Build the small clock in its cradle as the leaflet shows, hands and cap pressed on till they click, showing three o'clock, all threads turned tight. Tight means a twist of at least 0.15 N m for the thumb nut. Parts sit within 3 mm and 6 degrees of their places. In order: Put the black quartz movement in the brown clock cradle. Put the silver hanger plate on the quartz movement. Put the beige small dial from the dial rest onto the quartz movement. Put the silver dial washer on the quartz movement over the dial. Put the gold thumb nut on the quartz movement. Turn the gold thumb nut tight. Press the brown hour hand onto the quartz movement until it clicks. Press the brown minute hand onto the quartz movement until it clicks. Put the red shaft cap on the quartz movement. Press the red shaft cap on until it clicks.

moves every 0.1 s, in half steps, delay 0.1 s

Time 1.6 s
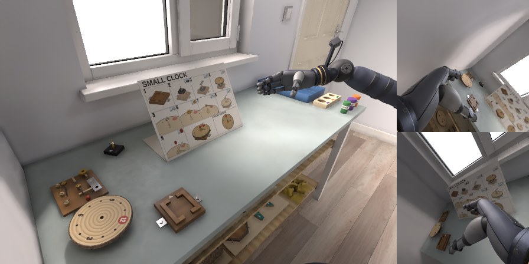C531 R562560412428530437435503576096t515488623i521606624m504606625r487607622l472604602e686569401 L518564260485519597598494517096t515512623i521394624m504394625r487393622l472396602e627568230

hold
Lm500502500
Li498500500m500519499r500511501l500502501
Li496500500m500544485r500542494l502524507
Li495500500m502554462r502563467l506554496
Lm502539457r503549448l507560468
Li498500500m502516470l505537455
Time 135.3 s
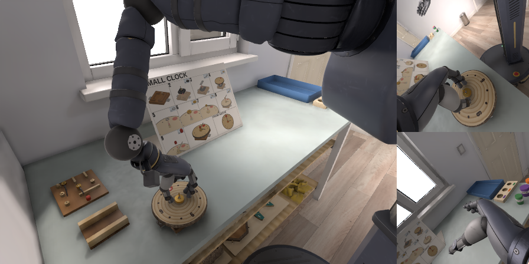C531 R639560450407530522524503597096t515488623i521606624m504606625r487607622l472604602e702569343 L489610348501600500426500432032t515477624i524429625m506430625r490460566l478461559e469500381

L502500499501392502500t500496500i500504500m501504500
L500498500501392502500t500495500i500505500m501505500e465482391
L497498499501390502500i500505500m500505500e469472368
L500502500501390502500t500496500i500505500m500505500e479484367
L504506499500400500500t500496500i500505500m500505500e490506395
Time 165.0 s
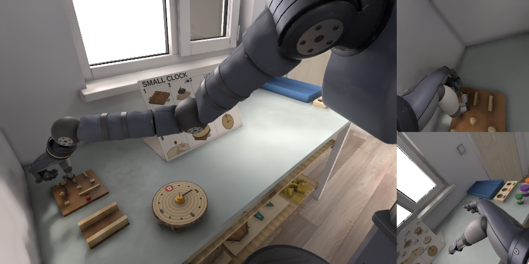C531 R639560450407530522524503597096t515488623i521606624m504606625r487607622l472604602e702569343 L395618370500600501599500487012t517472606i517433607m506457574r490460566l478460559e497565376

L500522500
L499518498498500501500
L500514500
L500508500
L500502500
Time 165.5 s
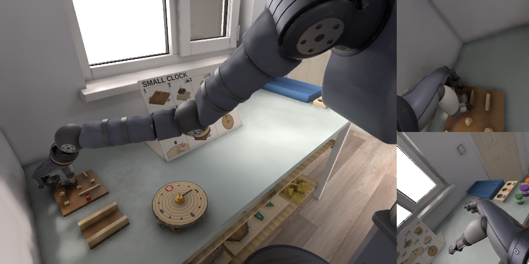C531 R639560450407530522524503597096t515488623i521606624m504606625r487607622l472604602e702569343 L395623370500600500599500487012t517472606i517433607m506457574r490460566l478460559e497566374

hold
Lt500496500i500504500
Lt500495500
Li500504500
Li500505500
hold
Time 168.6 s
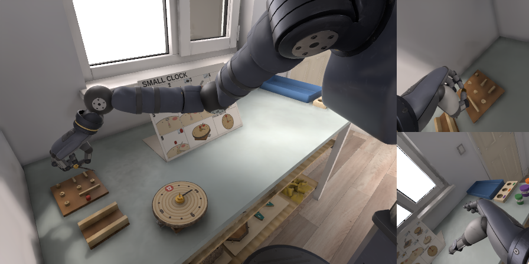C531 R639560450407530522524503597096t515488623i521606624m504606625r487607622l472604602e702569343 L416602365499600501585501552002t517466606i519442608m506456564r490458558l478459552e513560396

L563504485500438500500
L563502487500438500500
L563504487499438498500
L563504487499438498500
L562504487499438498500
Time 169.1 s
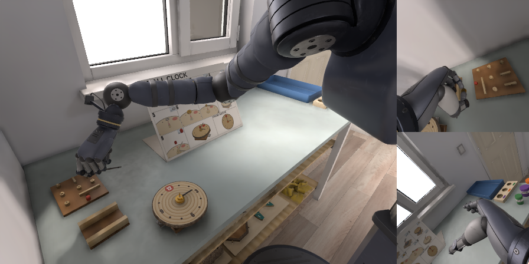C531 R639560450407530522524503597096t515488623i521606624m504606625r487607622l472604602e702569343 L433603361499600500542500591002t517466606i519442608m506456564r490458558l478459552e522556405

L562504487499440498500
L563504485499440498500
L563502485499438498500
L563502485499438498500
L563502487499438498500
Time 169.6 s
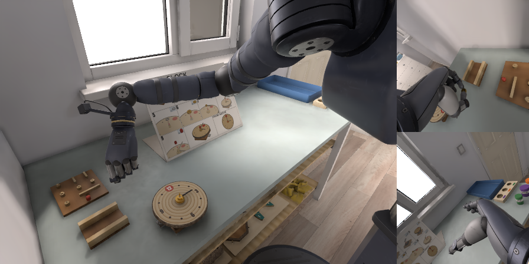C531 R639560450407530522524503597096t515488623i521606624m504606625r487607622l472604602e702569343 L450603357499600500486500599002t517466606i519442608m506456564r490458558l478459552e524552408

L563504487500438500500
L561504486500440500500
L561502486499440498500
L563502485499438498500e482476509
L563502487502438499500e472456517
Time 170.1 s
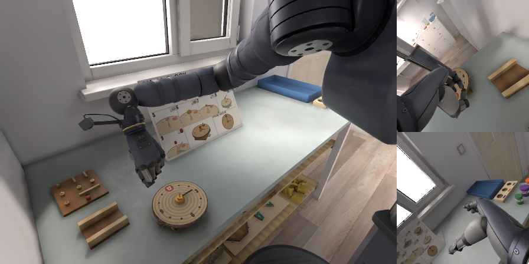C531 R639560450407530522524503597096t515488623i521606624m504606625r487607622l472604602e702569343 L469604353500600499429500571002t517466606i519442608m506456564r490458558l478459552e522547411

L562500487502440499500e462444519
L561500486499440498500e456442514
L561502486499442498500e452442508
L553502488500450500500e460458500
L543502490500460500500
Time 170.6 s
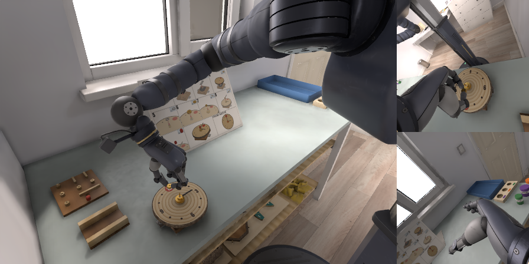C531 R639560450407530522524503597096t515488623i521606624m504606625r487607622l472604602e702569343 L486604350500600500403500523002t517466606i519442608m506456564r490458558l478459552e511532414

L528508494500474500500
L512514498499486498500
L504512499
hold
L500500500
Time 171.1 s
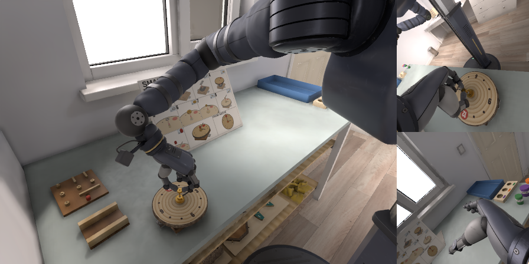C531 R639560450407530522524503597096t515488623i521606624m504606625r487607622l472604602e702569343 L490607349501600499401501510002t517466606i519442608m506456564r490458558l478459552e509533413

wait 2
L500502500500506500500
L499502498500510500500
L499502498500512500500
L499502498500512500500
L499508498500508500500
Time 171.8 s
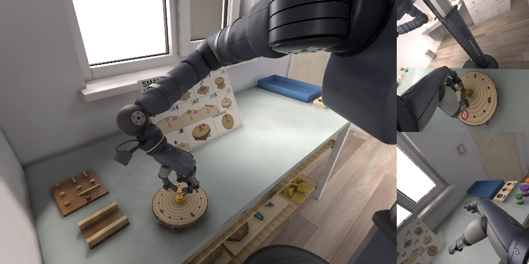C531 R639560450407530522524503597096t515488623i521606624m504606625r487607622l472604602e702569343 L490607348501600499401501516002t517466606i519442608m506456564r490458558l478459552e511533414

L500512500
L500510500
hold
hold
hold
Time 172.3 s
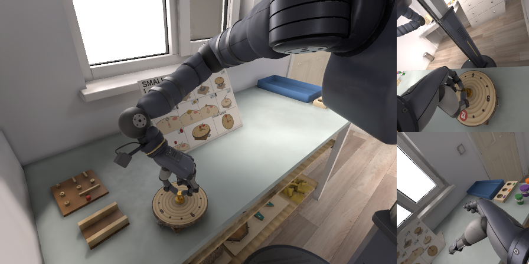C531 R639560450407530522524503597096t515488623i521606624m504606625r487607622l472604602e702569343 L490609348501600499402501520002t517466606i519442608m506456564r490458558l478459552e512535413

hold
L500504500
L500508500
L500508500
L500508500
hold
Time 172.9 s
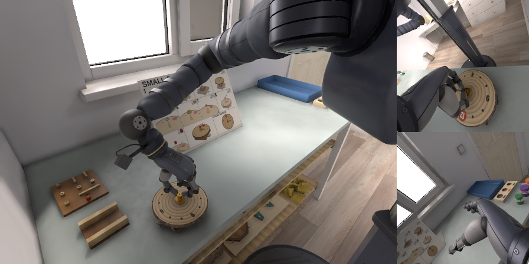C531 R639560450407530522524503597096t515488623i521606624m504606625r487607622l472604602e702569343 L490610348501600499402501520002t517466606i519442608m506456564r490458558l478459552e512535413

hold
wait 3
Lt501491496i502510496m500500501
L500504500t502483490i503516490l500501501
L500510500t503477486i505521485l500501500
L500514500m500500499r499499499l500500499
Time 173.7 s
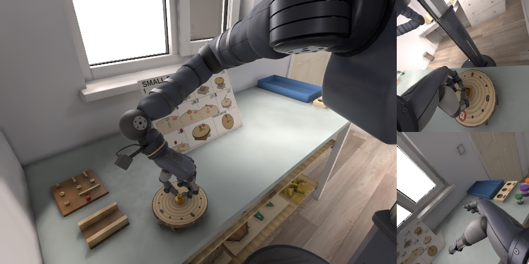C531 R639560450407530522524503597096t515488623i521606624m504606625r487607622l472604602e702569343 L490610348501600499402501520002t518466606i519442608m506456565r490458558l478459553e512536413

L500520500i504522485m500500498
L500524500r500499498l500499499
L500522500
hold
L500522500
hold
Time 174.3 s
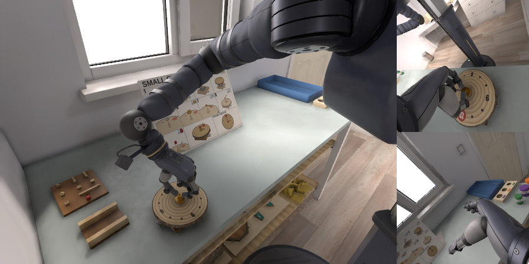C531 R640560450407530522524503597096t515488623i521606624m504606625r487607622l472604602e702569343 L490611348500600499402500520002t518466606i519442607m506456563r490457556l478458551e512536413

L500524500
L500526500
L500528500
L500532500
L500534500
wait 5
L500524500
L500516500
L500508500
L500502500t502483491i503517490
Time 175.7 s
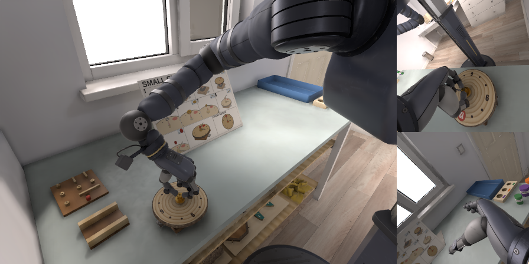C531 R639560450407530522524503597096t515488623i521606624m504606625r487607622l472604602e702569343 L489611348500600499402500520002t518466605i519442607m506456563r490457556l478458551e512536413

L500502500t501494497i501506497
Lt500501499i500499499
Lt500502499i500497499
Lt500504499i500496499
Lt500505501i500495500
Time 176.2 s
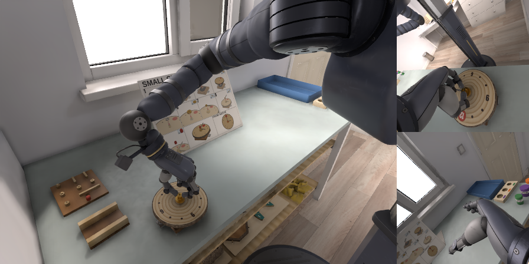C531 R639559450407530522524503597096t515488623i521606624m504606625r487607622l472604602e702569343 L490611348501600499402501520003t518467605i519441607m506456563r490457556l478458551e512536413

Lt500503501i499495501m500501504r500501504l501502502
Lm500501507l500501503
L500498500m500501507r500503504l501502506
L500488500m500500506r500501505
L500476500t499500500m500500504r500501505l500500503
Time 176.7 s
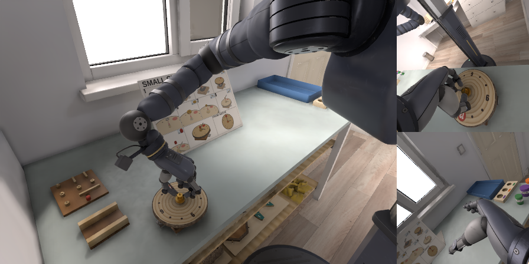C531 R639559450407530522524503597096t515488623i521606624m504606625r487607622l472604602e702569343 L490610348501600499402501520010t518471606i518435608m506457570r490460561l478461556e512535413

L497462499501502502500r500500504l500500502
L494454500502506506500l500500502
L479466501503514514500
L465482503505522524500m500500501
L450494504505532530500
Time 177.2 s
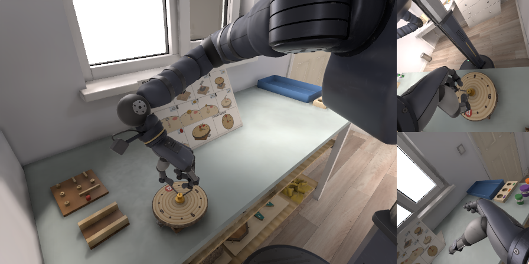C531 R639559450407530522524503597096t515488623i521606624m504606625r487607622l472604602e702569343 L487602349495600501403495525010t517471606i518435608m506457574r490460565l478461559e513531416

L440498506501538532500
L434502506497542531500
L430506507495542527500
L426510509491544521500
L424512507487544516500
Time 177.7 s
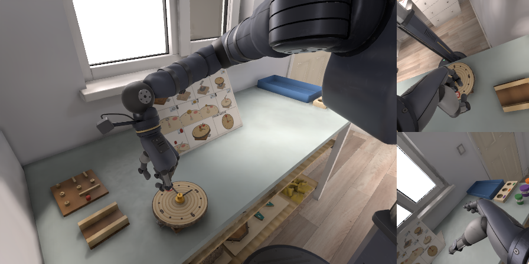C531 R639560450407530522524503597096t515488623i521606624m504606625r487607622l472604602e702569343 L470601350470595508423471556010t517471606i518435608m506457574r490460566l478461560e521533417

L424516507486544508500
L424516507484542502500
L423518506481542496500
L421520506482542492500
L422520508484542485500
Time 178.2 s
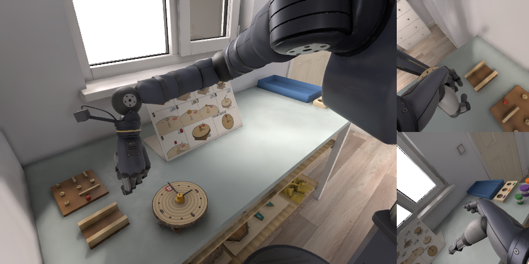C531 R639560450407530522524503597096t515488623i521606624m504606625r487607622l472604602e702569343 L446606353470595507458480588010t517471606i518435608m506457574r490460566l478461560e519545411

L424520507484542480500
L426520509485542478500
L430522507486540475500
L442524505492534478500
L456524504495526481500e456502469
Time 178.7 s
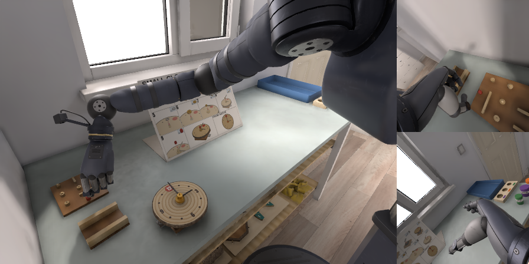C531 R639560450407530522524503597096t515488623i521606624m504606625r487607622l472604602e702569343 L428611355490599502490497599010t517471606i518435608m506457574r490460566l478461560e508550403

L474524504496514489500e473502478
L490522502499506496500
L500514500
hold
hold
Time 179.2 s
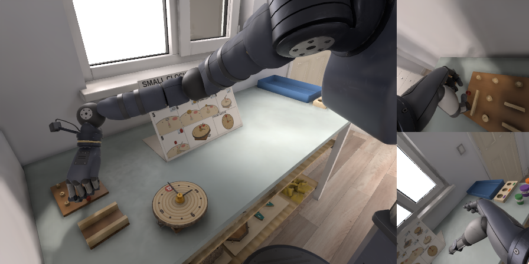C531 R639560450407530522524503597096t515488623i521606624m504606625r487607622l472604602e702569343 L422617355500600499503501600010t517471606i518435608m506457574r490460566l478461560e501551397

L501500502
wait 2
L500500500
hold
L500502500
L499512498
L499520498
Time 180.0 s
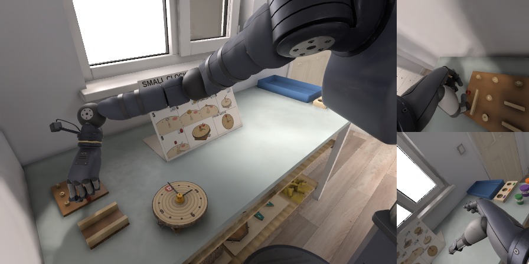C531 R639560450407530522524503597096t515488623i521606624m504606625r487607622l472604602e702569343 L423617355500600500503500600010t517471606i518435608m506457574r490460566l478461560e501551397

L499524498
L500520500
L500512500
hold
hold
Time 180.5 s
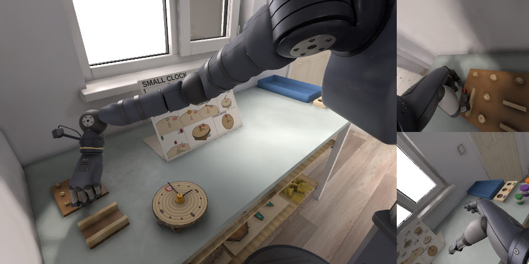C531 R639560450407530522524503597096t515488623i521606624m504606625r487607622l472604602e702569343 L422622355500600500503500600010t517471606i518435608m506457574r490460566l478461560e501553395

Lt500496500i500504500
Lt500495500i500505500
Li500505500
Li500505500
Li501505500
Lt501498500i501505500
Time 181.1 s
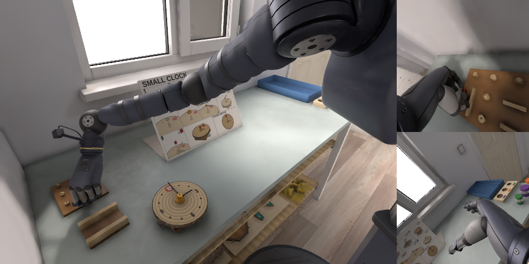C531 R639560450407530522524503597096t515488623i521606624m504606625r487607622l472604602e702569343 L422622355500600500503500600002t517466606i518441608m506457574r490460566l478461560e501553395

Lt501500500i500501500
Lt500499499i500502498m500500499l501500499
Lt500497498i500503497m500500497r500500497l501500497
hold
Lt500497499i500504499m500500497r500500497l500500497
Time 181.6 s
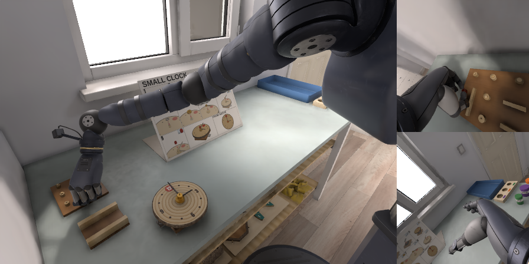C531 R639560450407530522524503597096t515488623i521606624m504606625r487607622l472604602e702569343 L422622355500600500503500600001t518466606i519443607m506457573r490460565l479461558e501553395

Li501504499m500500497r500500497l500500498
Lm500500497l500500498
L500500500m500500497r500500497l500499498
L500492500
L500480500m500500497r499499498l500499498
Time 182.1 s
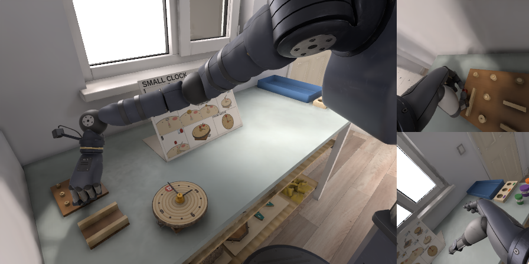C531 R639560450407530522524503597096t515488623i521606624m504606625r487607622l472604602e702569343 L423622355500600500503500600001t518466606i519444608m507457568r491460560l479460554e501553395

L500464500m500499498
L502448499i500503499r500498500
L506432500500496500500m500500501r500499501l500500501e502468527
L513424499500492500500e503462531
L533442496500484500500m500500502r500500501l501500502
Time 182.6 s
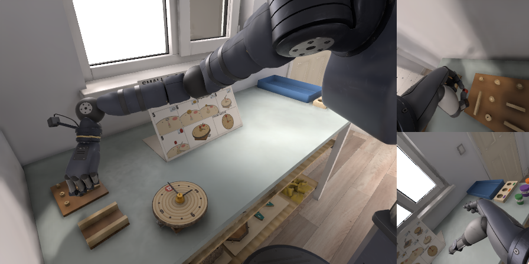C531 R639559450407530522524503597096t515488623i521606624m504606625r487607622l472604602e702569343 L423611355500600500502500600001t518466606i519444608m507456566r490458559l478459553e502548400

L555468494499474498500
L574488493499464498500
L584500492500458500500
L589506492500456500500t500496498i501504498m500500499l500500499
L591506491499456498500i501505498r500500499e531492520
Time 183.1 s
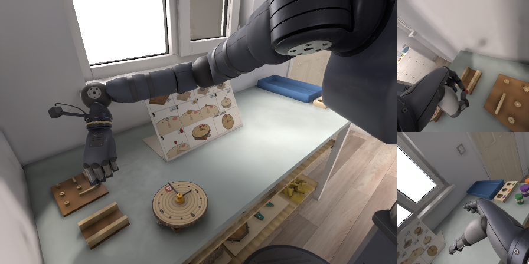C531 R639560450407530522524503597096t515488623i521606624m504606625r487607622l472604602e702569343 L441602353499600500471500596001t517466606i519444608m507456568r490458560l479459555e511545408

L589506492499458498500m500500498r500500498l500500498e529488521
L589506492499458498500
L588504490499456498500m500499498
L588504490500456500500r500499499
L589506492500456500500
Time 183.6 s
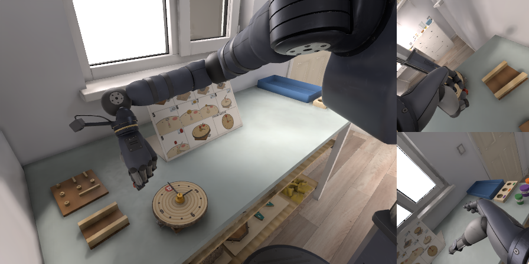C531 R639560450407530522524503597096t515488623i521606624m504606625r487607622l472604602e702569343 L466604351500600500435500576001t517466606i519444609m507455565r490458558l479459553e519542413

L589506492499458498500
L580504491499462498500i501505497
L566502492500466500500
L547502495502476499500t501497499i501504498m500500501
L529502498501486497500i500503498m500501502r500501501l500500501
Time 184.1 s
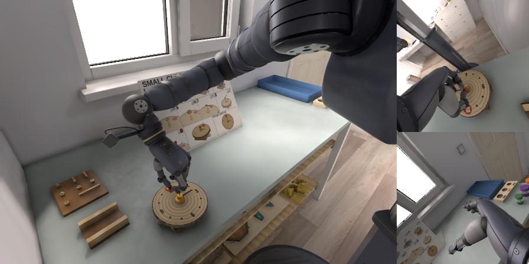C531 R639560450407530522524503597096t515488623i521606624m504606625r487607622l472604602e702569343 L486605349499600499414500550001t517466606i519444609m507455564r490458557l479459552e523541415

L513500499499494498500r500501502
Lm500501502l500500502
L500500500500500500500
hold
hold
L502506499
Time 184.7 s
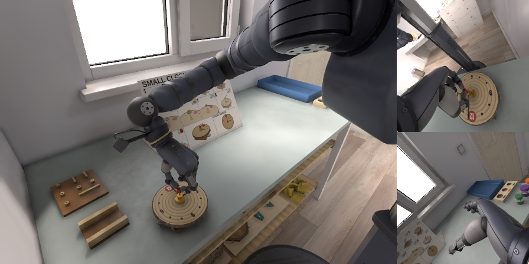C531 R639560450407530522524503597096t515488623i521606624m504606625r487607622l472604602e702569343 L490605348500600499410500544001t518466607i518444608m507457567r490458560l478459554e524540415

L502510499
L502512499
L500512500
hold
hold
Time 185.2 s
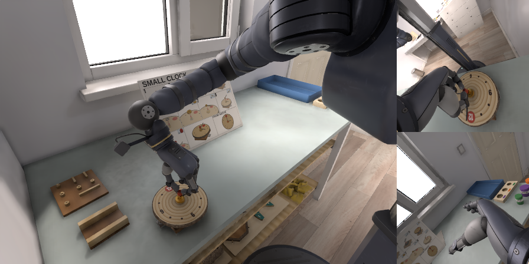C531 R639560450407530522524503597096t515488623i521606624m504606625r487607622l472604602e702569343 L490607348500600499410500545001t518466607i519444608m507457567r490458560l478459554e524541415

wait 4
Lt500498499i500502499
Lt500499500i500501500
Lt500502500i500498500
Lt500503500i500497500
Lt500505500i499495500
Lt500503500i499494500m500500503r500500502l500500502
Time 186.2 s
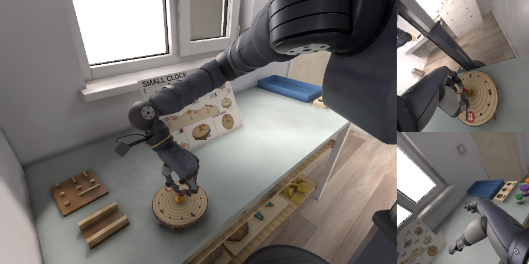C531 R639560450407530522524503597096t515488623i521606624m504606625r487607622l472604602e702569343 L490608348500600499410500544003t518468607i519443608m507456567r490458560l478459554e524541415

Lt500501500m500500505r500500503l501502503
Lm500500505r499500503
L500498500t500499500l501501503
L499494498m500500502r500500502l500500502
L499490498r500500502
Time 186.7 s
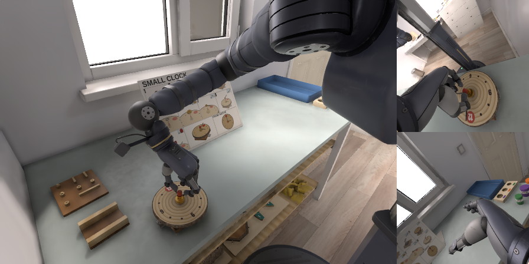C531 R639560450407530522524503597096t515488623i521606624m504606625r487607622l472604602e702569343 L490608348500600499410500544008t518470607i518437608m507457573r490459563l479461558e524541415

L499488498l500500501
Lr500501501
L498496501r500501501
hold
L500500500
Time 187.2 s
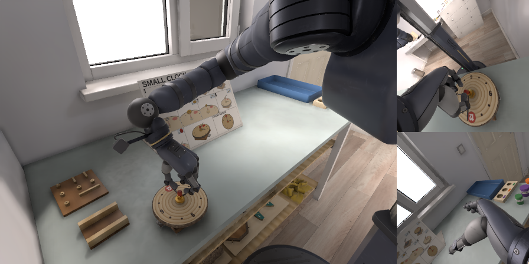C531 R639560450407530522524503597096t515488623i521606624m504606625r487607622l472604602e702569343 L490605348500600499410500544008t518470607i518437608m507457574r490459565l479461560e524541415

hold
Lt500495500i501505500
hold
Li501505500
Li501505500
Li500505500
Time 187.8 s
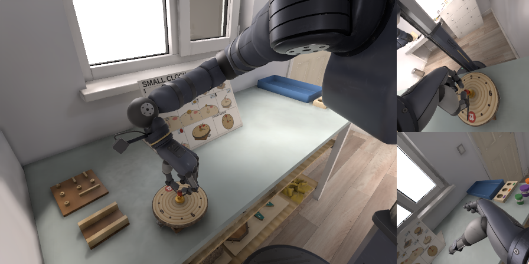C531 R639560450407530522524503597096t515488623i521606624m504606625r487607622l472604602e702569343 L490605348500600499410500544001t518465607i519442608m507457574r490460566l479461560e524541415

Lt500498500i500505500
Lt500497500i500504500
Lt500497500
L500504500t499496500
L500508500t499496499i500501499
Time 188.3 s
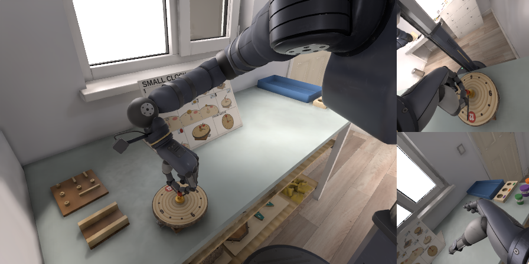C531 R639560450407530522524503597096t515488623i521606624m504606625r487607622l472604602e702569343 L490605348500600499410500544000t518462607i519448608m507457574r490460566l479461560e524541415

L500512500t500498499
L500514500t501495496i501507496m499500499l500500499
L500518500t502493496i502508496m500500497r500500497l501500497
L498522501502500499500t503486491i503514491m500500497
L498526501t504478486i504520486m500500497r500500497l501499497
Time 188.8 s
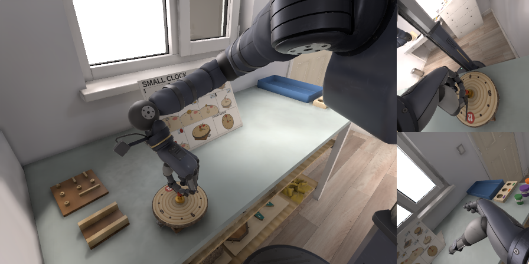C531 R639560450407530522524503597096t515488623i521606624m504606625r487607622l472604602e702569343 L490607348500600499410500544000t517460604i521450605m506457572r490460564l479461558e524542414

L498530501t504479487i502518487m500500497r500500497l501499497
L499532503m500500497
Li504519487m500500497r500500497l500500498
Lm500500497r500499497l500500498
Lm500500497l500500498
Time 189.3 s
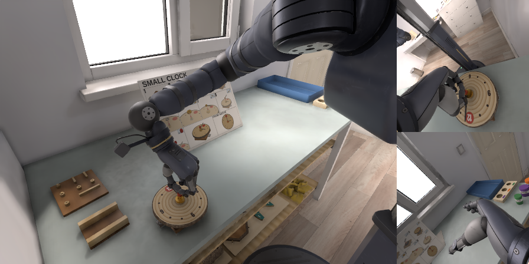C531 R640560450407530522524503597096t515488623i521606624m504606625r487607622l472604602e702569343 L490608348499600499410499544000t516460603i520450605m506457567r490460559l479460554e524542414

Lm500500497r500499498l500499498
L500524504t501500503i499499503m500500509r500501508l500501507
L500512504
L499496503t501499503e498490505
L499478503
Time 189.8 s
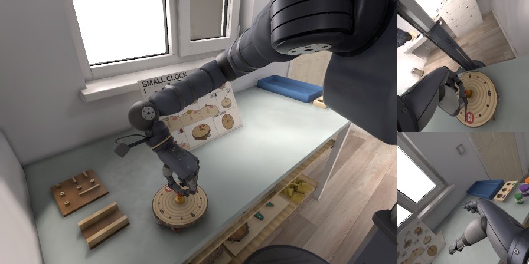C531 R639560450407530522524503597096t515488623i521606624m504606625r487607622l472604602e702569343 L490607348500600500410500544000t517460605i519449606m507457573r490460565l479461559e524542414

L500458504497498499500t501510501i499488501
L501440508493494503500t499517500i497480500
L505426513485490506500t498523503i496475502e511446524
L504418522479484506500t497519508i497481507e516428530
L503420525475480507500t497514508i498487507e519426527
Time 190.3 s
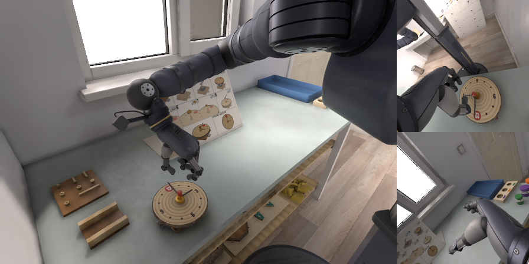C531 R639559450407530522524503597096t515488623i521606624m504606625r487607622l472604602e702569343 L490592350497600492408501539024t516480609i516425610m507457574r490460566l479461560e525533418

L504428522476480509500i500494505e519424523
L502442516481484507500e510432515
L502462510489490504500e505452509
L500482504494496502500t502500500e504474505
L499494503e503488503
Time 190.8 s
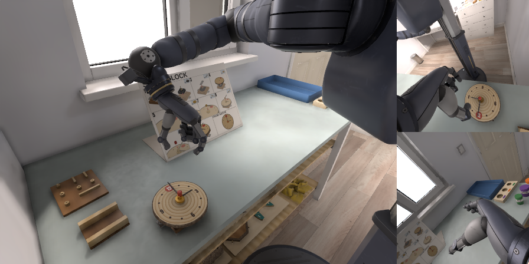C531 R639559450407530522524503597096t515488623i521606624m504606625r487607622l472604602e702569343 L491577354494597475403500526039t513491616i515416617m506457574r490460566l479461560e529515424

hold
hold
hold
hold
hold
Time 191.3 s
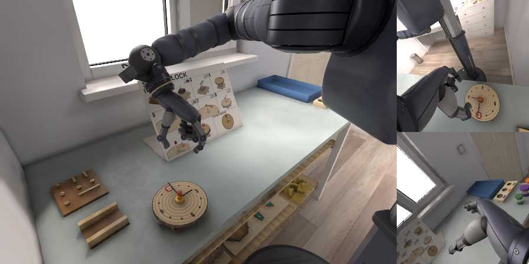C531 R639559450407530522524503597096t515488623i521606624m504606625r487607622l472604602e702569343 L491576354493597475403500526039t515490616i515416617m506457574r490460566l479461560e529513424

hold
hold
hold
hold
hold
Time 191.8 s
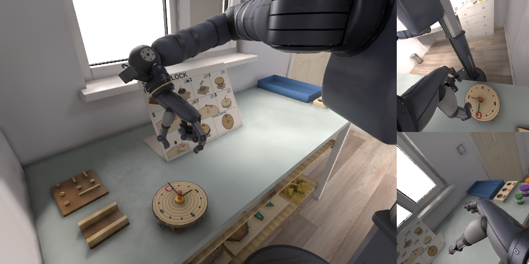C531 R639560450407530522524503597096t515488623i521606624m504606625r487607622l472604602e702569343 L491576354493597475403500526039t515490616i515416617m506457574r490460566l479461560e529513424

done
